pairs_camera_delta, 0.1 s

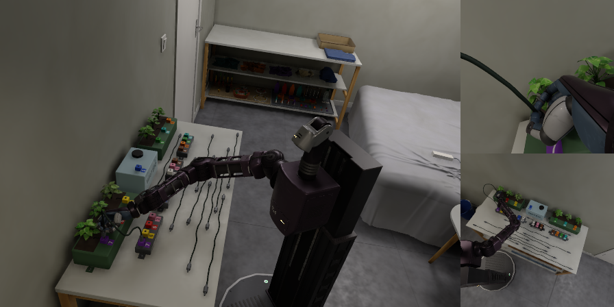R -443 270 1187, -37 75 -55, -93 -27 26, 0, tips 15 28 90, 16 42 91, 6 38 53, -8 36 47, -18 36 43. Base. Camera 1075, 12 -82 -57

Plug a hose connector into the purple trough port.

position x=-1 y=+0 z=+1 rotation rx=+0.3 ry=+0.5 rz=-0.3 thumb thumb_x=+2 thumb_y=+17 thumb_z=-10 index index_x=+3 index_y=-16 index_z=-12 middle middle_x=+0 middle_y=+0 middle_z=+0 ring ring_x=+0 ring_y=+0 ring_z=+0 little little_x=+0 little_y=+0 little_z=+0 | base forward=+0 left=+0 turn_left=+0.0
